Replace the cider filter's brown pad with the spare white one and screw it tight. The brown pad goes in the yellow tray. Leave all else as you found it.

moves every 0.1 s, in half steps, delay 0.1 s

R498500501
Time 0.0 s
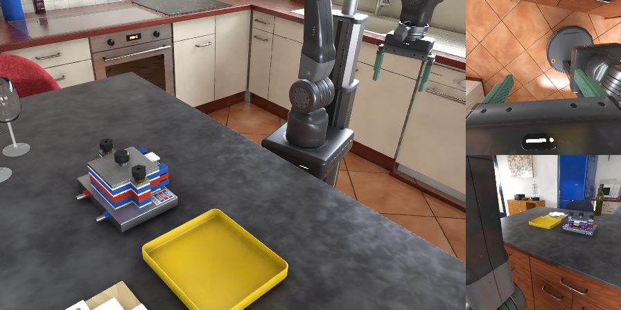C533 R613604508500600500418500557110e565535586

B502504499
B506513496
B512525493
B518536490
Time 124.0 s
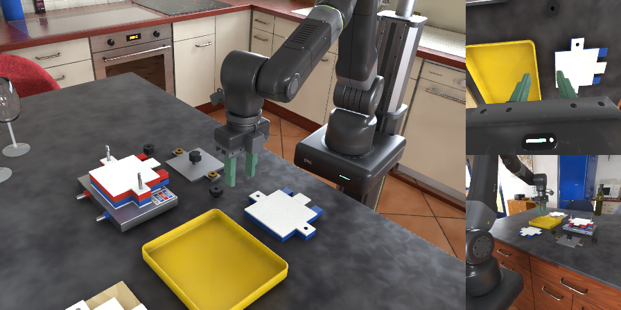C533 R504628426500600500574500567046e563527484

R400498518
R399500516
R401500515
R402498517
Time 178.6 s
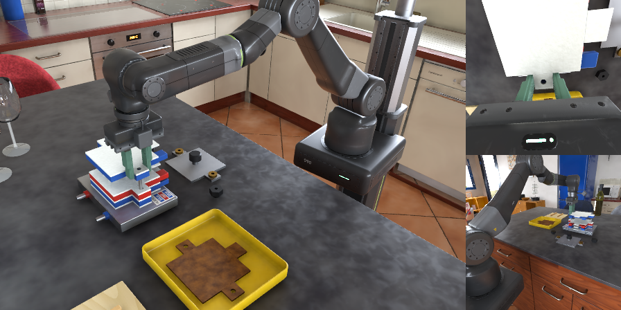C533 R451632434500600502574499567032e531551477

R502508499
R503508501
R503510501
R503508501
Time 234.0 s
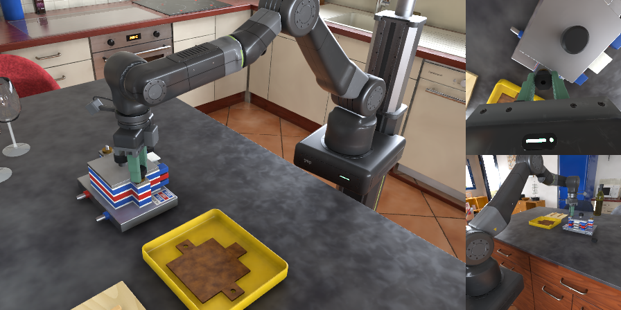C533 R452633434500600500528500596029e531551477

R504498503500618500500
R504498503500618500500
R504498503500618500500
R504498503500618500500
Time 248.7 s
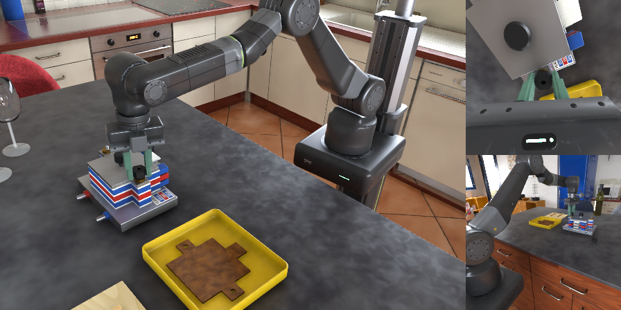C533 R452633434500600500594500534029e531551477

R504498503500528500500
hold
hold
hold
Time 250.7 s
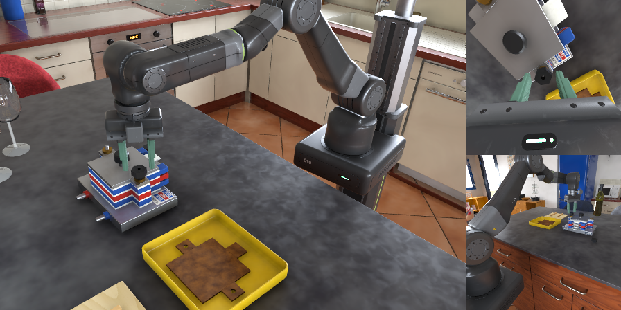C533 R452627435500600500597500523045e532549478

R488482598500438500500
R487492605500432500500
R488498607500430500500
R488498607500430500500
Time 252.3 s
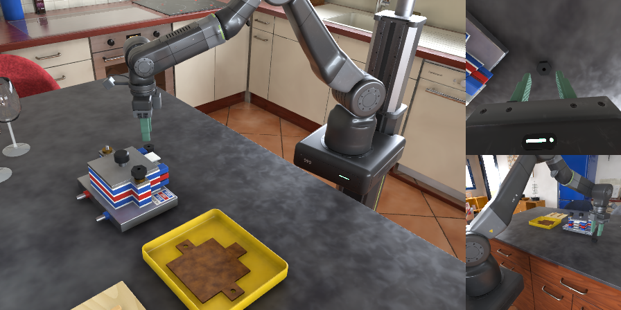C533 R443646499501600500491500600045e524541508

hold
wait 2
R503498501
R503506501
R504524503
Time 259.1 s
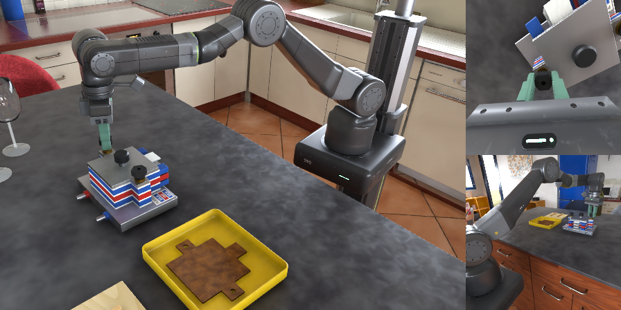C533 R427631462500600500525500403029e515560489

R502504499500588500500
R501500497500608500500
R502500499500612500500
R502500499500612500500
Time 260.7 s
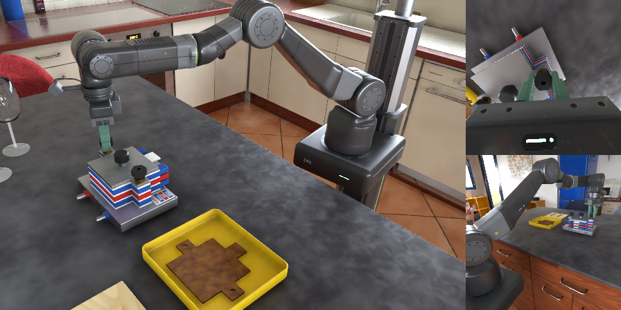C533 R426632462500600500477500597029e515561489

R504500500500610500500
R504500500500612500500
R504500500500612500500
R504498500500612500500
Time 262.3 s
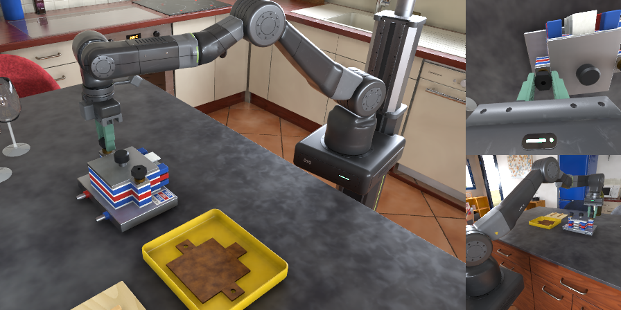C533 R427632462500600500563500422029e515560489

hold
hold
R503498501500500500500
hold
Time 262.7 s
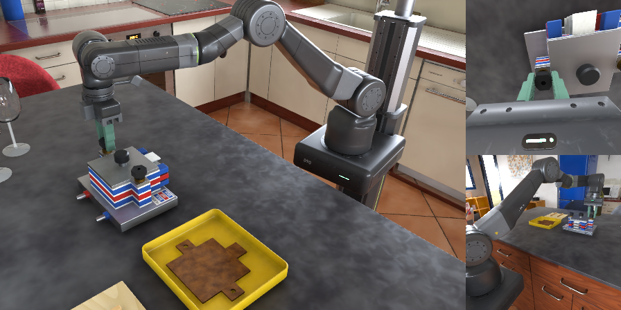C533 R427632462500600500563500422029e515560489

hold
hold
R504498500500500500514
hold
hold
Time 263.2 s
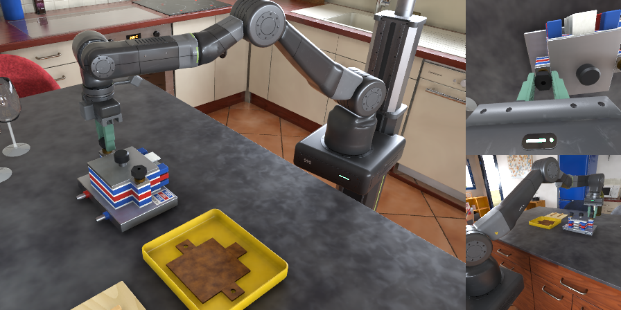C533 R427632462500600500563500422029e515560489

hold
R503496501500484500500
R502494499498442501500
R501494497498402501500
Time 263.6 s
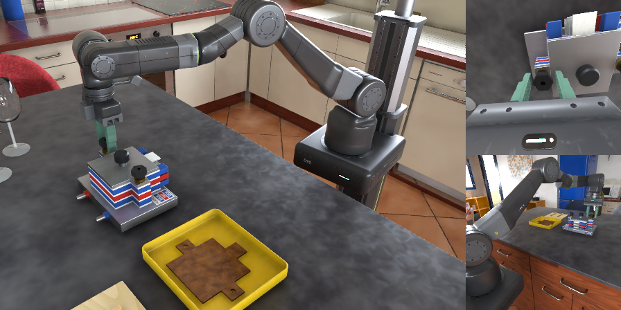C533 R427632462500600500566500425043e515560489

R502494499500386500500
R502496499500384500500
R503498501500384500500
R503500501501384502500
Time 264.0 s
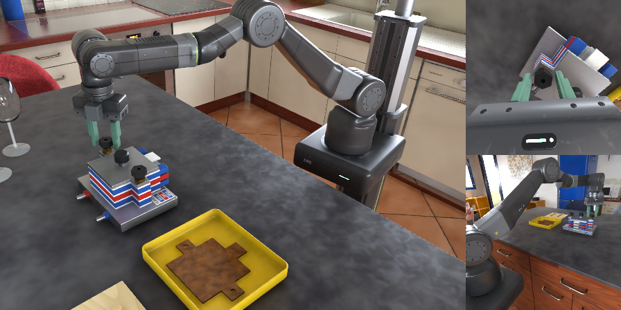C533 R427631462500600500600500494043e515561489

R503500501501384502500
R504498500500384500500
R504498500500384500500
R503498501500384500500
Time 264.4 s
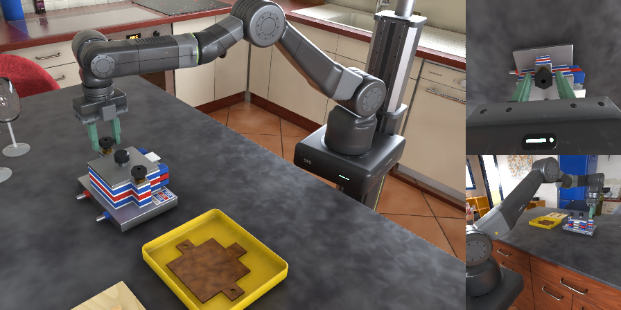C533 R427631462500600500569500573043e515560489

R503498501500384500500
R503498501500384500500
R503498501500382500500
R503498501500382500500
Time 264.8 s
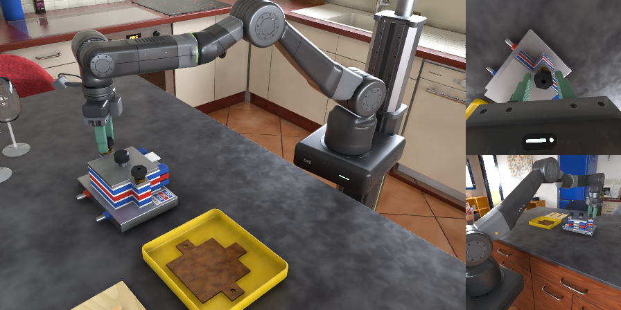C533 R427631462500600500489500599043e515560489

R503498501501384502500
R504498500501384502500
R504498500500384500500
R503498501500384500500
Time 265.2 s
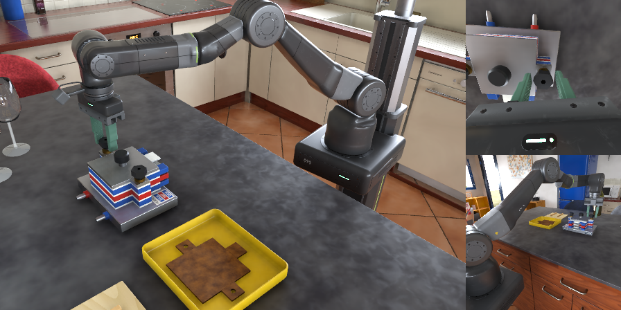C533 R427632462500600500416500555043e515560489

R503500501500384500500
R504498500501384502500
R504498500501384502500
R503498501500384500500
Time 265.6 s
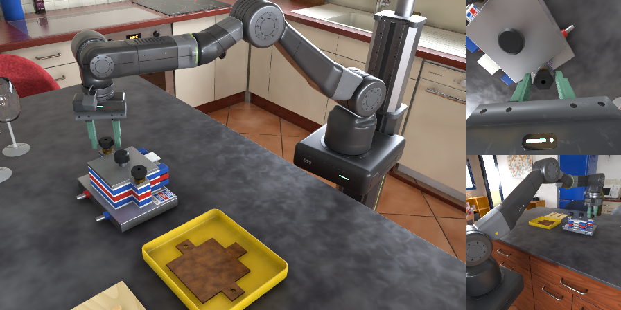C533 R427632462500600500404500472043e515560489

R503498501500384500500
R503498501500398500460
R504498500500440500460
R502498499500480500460
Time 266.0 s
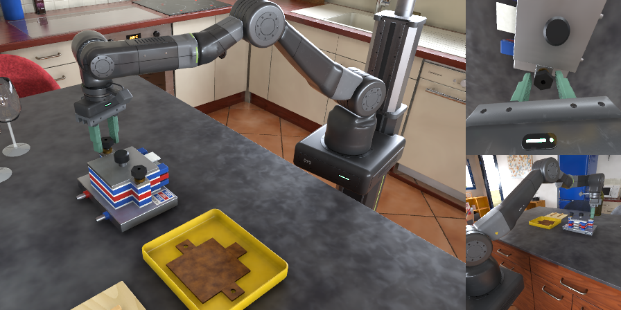C533 R427632462500600500456500410043e515561489

hold
R503498501500502500466
hold
R503498501498514501500
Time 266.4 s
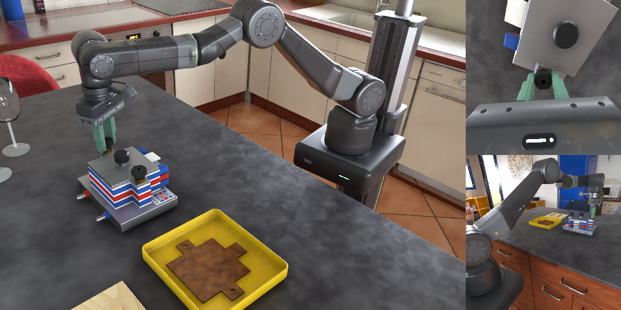C533 R427632462501600500464500407029e515561489

R503498501498558501500
R503498501500598500500
R504498500500614500500
R504498500500616500500
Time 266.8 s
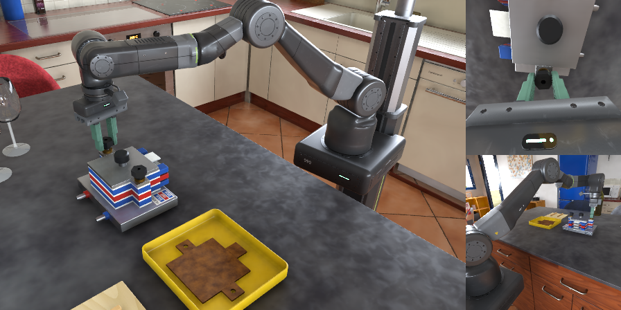C533 R427632462501600500431500428029e515561489

R504498500500616500500
R504498500500616500500
R503498501500616500500
R504498500500618500500
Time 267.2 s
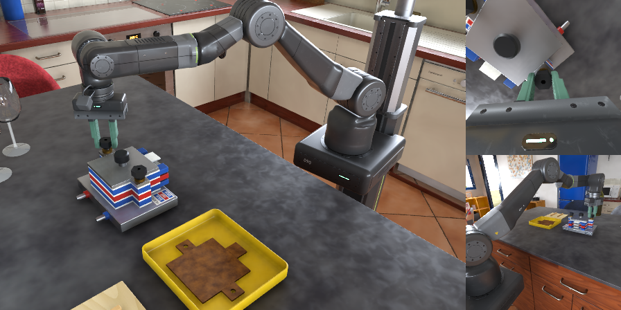C533 R427632462500600500400500506029e515561489

R504498500500618500500
R504498500500616500500
R504498500500616500500
R504498500500616500500
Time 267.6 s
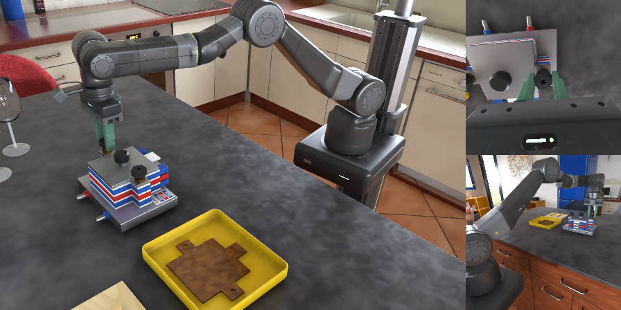C533 R427632462500600500441500580029e515560489

R504498500500616500500
R504498500500616500500
R504498500500616500500
R504498500500616500500
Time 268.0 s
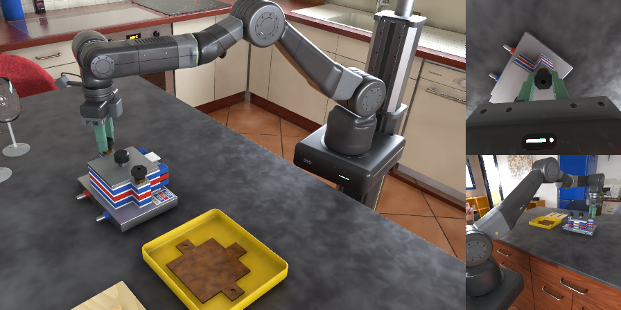C533 R427632462500600500523500597029e515560489

R504498500500618500500
R504498500500618500500
R504498498500616500500
R504498498500616500500
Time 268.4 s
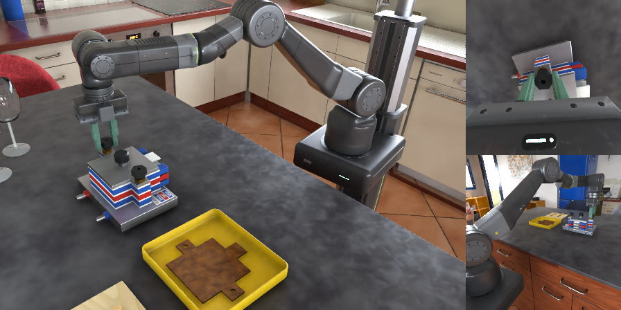C533 R427632462500600500590500544029e515560489

R504498498500616500500
R504498498498616501500
R504498498498616501500
R504498498500602500500
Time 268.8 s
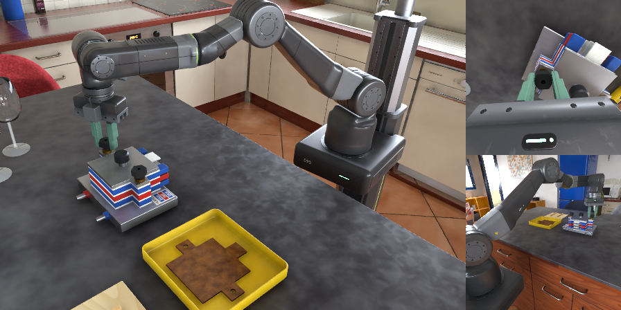C533 R427632462500600500592500460029e515560489

R504498498500560500500
hold
hold
hold
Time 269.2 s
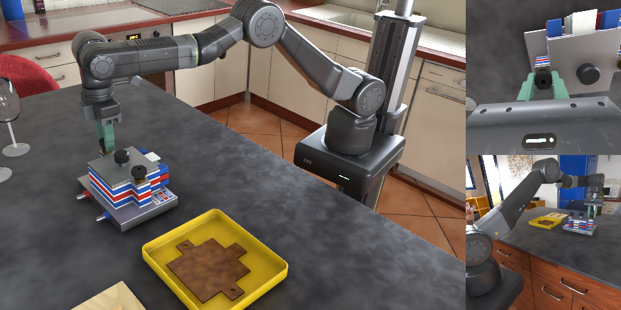C533 R427632462500600500563500422029e515561488

hold
hold
R504498498498500501514
hold
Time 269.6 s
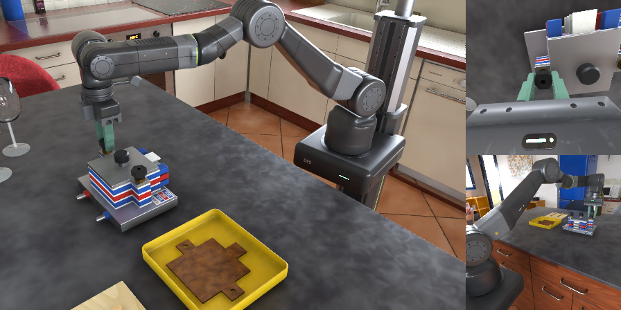C533 R427632462500600500563500422029e515561488

hold
R504498498500498500500
hold
R503498501
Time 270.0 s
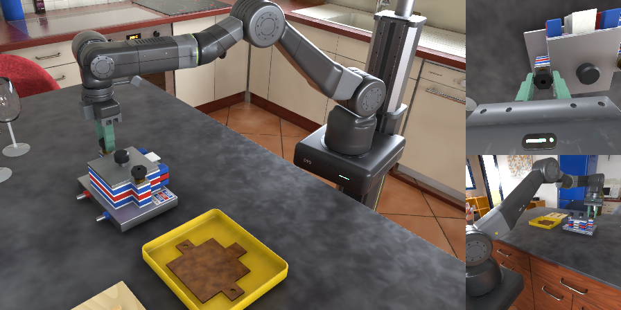C533 R427632462500600500563500422043e515561488

R502498504498488501500
R503498501498446501500
R503498501500406500500
R503498501500388500500
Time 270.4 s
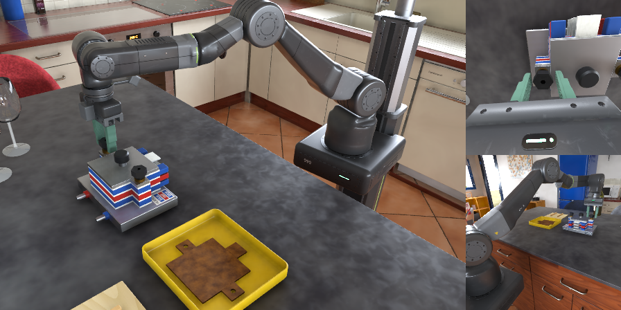C533 R427632462500600500575500434043e515560489

R503498501500384500500
R503498501501384502500
R504498500501384502500
R504498500500384500500
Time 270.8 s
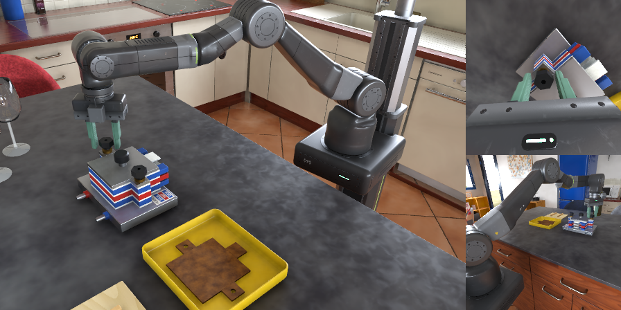C533 R427632462500600500599500513043e515561489

R503496501500384500500
R503498501500384500500
R503498501500382500500
R504498500500382500500
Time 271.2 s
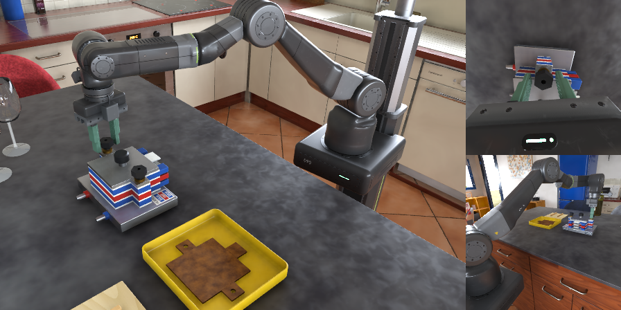C533 R427632462500600500554500584043e515560489

R503498501500384500500
R503498501500384500500
R503498501500384500500
R504498500501384502500
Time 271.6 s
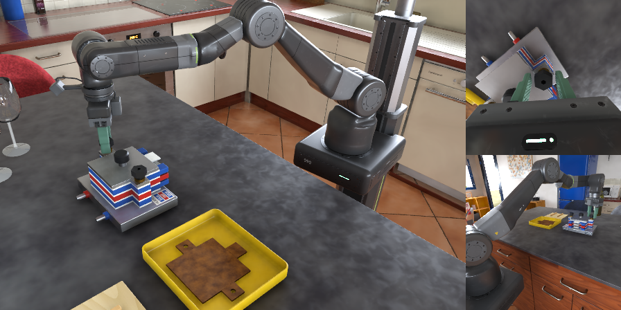C533 R427632462500600500469500595043e515561489

R504498500501384502500
R504496500500384500500
R503498501500384500500
R503498501500384500500
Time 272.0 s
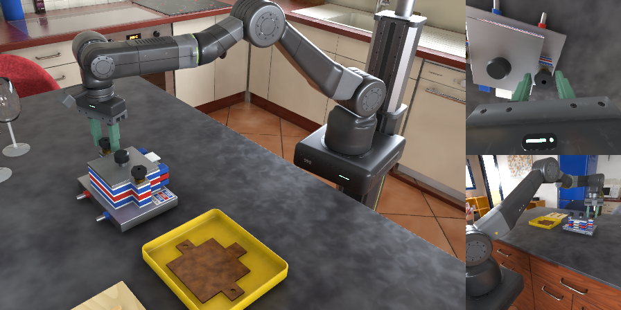C533 R427632462500600500407500538043e515561489

R503498501500384500500
R503498501501384502500
R503498501501384502500
R504496500500384500500
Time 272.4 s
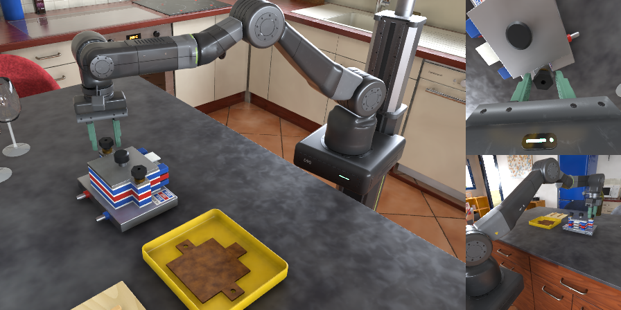C533 R427632462500600500411500454043e515561489

R503498501500394500460
R503498501500436500460
R503498501500478500460
hold
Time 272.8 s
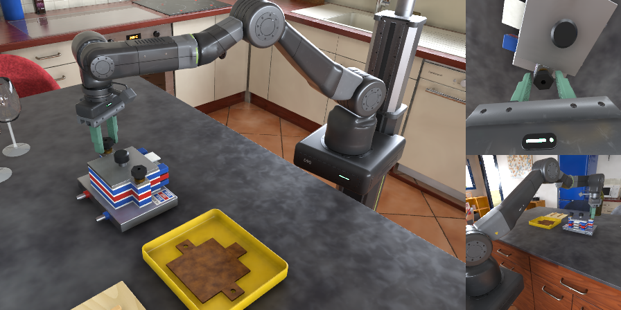C533 R427632462500600500463500407043e515561489

R502498499500500500463
hold
R504498498498512501500
R504498500498554501500
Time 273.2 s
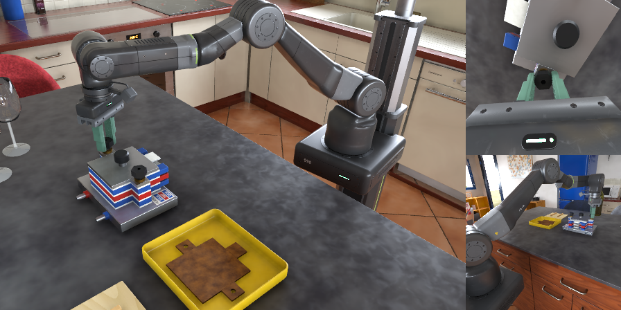C533 R427632462500600500465500406029e515561488

R503498501500596500500
R503498501500614500500
R503498501500616500500
R504498500500616500500
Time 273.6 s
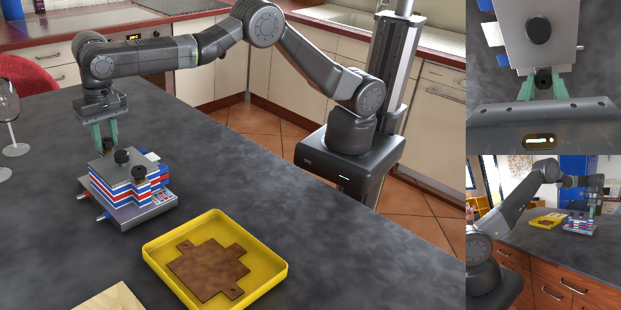C533 R427632462500600500418500443029e515561489

R504498500500616500500
R504498500500616500500
R504498500500616500500
R504498500500616500500
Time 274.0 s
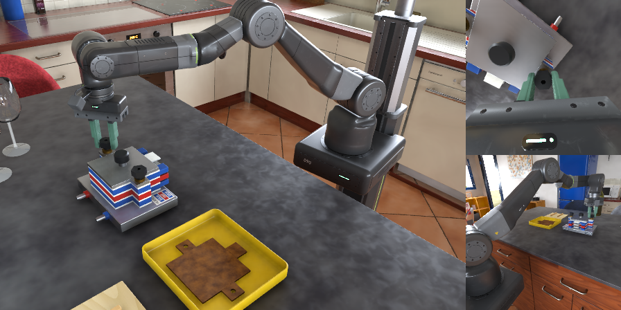C533 R427632462500600500403500525029e515561489

R504498500500616500500
R504498500500618500500
R504498500500618500500
R504498500500616500500
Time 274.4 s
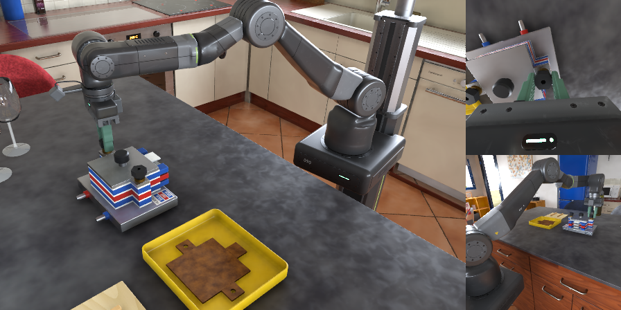C533 R427632462500600500458500591029e515561489

R504498500500616500500
R504498500500616500500
R504498500500616500500
R504498500500616500500
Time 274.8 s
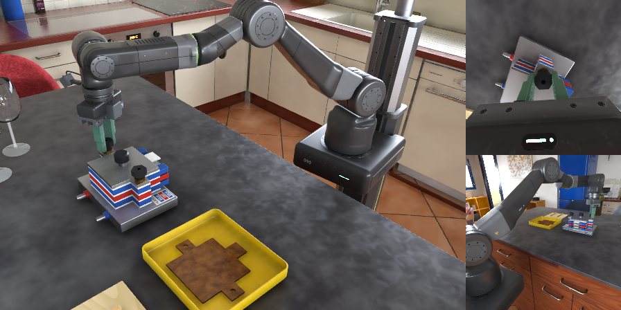C533 R427632462500600500542500591029e515561489

R504498500500616500500
R504498498500618500500
R504498498500618500500
R504498498500616500500
